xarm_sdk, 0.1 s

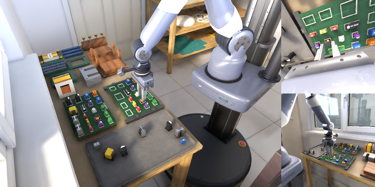R 399 -176 57, 1 0 -100, -20 -98 0, 24. Base. Camera 832 337 655, -48 -58 -66, -76 65 -2
arm.set_servo_cartesian([399.0, -175.8, 57.0, 179.8, -0.4, -11.3])
arm.set_gripper_position(187)
base.move(0.0, 0.0, 0.0)

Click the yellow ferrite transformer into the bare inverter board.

arm.set_servo_cartesian([412.8, -169.1, 73.7, 179.8, -0.4, -13.8])
base.move(0.0, -0.1, 0.0)
